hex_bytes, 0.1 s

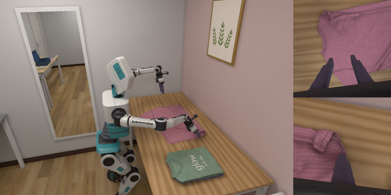R 439 1031 1351, 56 81 13, 23 0 -97, 0. L 144 793 1808, 17 98 4, 23 0 -97, 50. Base. Camera 1050, -1 43 90, 100 3 0

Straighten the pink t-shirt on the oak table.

7D783E7E3800800800FFC8008008008008008009C1800800800
